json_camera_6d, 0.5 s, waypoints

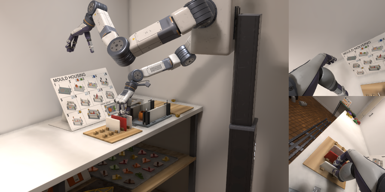R -104 105 1994, -1 97 24, -64 18 -75, 0, tips 15 38 124, 25 52 126, 6 53 124, -10 40 63, -21 39 57. L -307 -227 1857, 0 97 25, 91 10 -39, 96, tips 15 12 123, 21 -106 124, 4 -106 125, -13 -107 122, -28 -104 102. Base. Camera 666, 0 -97 -25
{"right": {"position": [-0.104, 0.105, 1.994], "rotation": [0.769, 0.161, -0.618, -0.639, 0.184, -0.747], "gripper": 0.000, "thumb": [0.015, 0.038, 0.124], "index": [0.025, 0.052, 0.126], "middle": [0.006, 0.053, 0.124], "ring": [-0.010, 0.040, 0.063], "little": [-0.021, 0.039, 0.057]}, "left": {"position": [-0.307, -0.227, 1.857], "rotation": [0.405, -0.225, 0.886, 0.914, 0.100, -0.392], "gripper": 0.096, "thumb": [0.015, 0.012, 0.123], "index": [0.021, -0.106, 0.124], "middle": [0.004, -0.106, 0.125], "ring": [-0.013, -0.107, 0.122], "little": [-0.028, -0.104, 0.102]}, "base": [0.000, 0.000, 0.000]}

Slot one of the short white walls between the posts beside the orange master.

{"right": {"position": [-0.093, 0.050, 1.991], "rotation": [0.774, 0.154, -0.614, -0.633, 0.190, -0.751], "gripper": 0.000, "thumb": [0.017, 0.058, 0.115], "index": [0.021, 0.041, 0.120], "middle": [0.005, 0.044, 0.120], "ring": [-0.010, 0.040, 0.059], "little": [-0.021, 0.040, 0.053]}, "left": {"position": [-0.307, -0.227, 1.857], "rotation": [0.405, -0.225, 0.886, 0.914, 0.100, -0.392], "gripper": 0.096, "thumb": [0.015, 0.012, 0.123], "index": [0.021, -0.106, 0.124], "middle": [0.004, -0.106, 0.125], "ring": [-0.013, -0.107, 0.122], "little": [-0.028, -0.104, 0.102]}, "base": [0.000, 0.000, 0.000]}
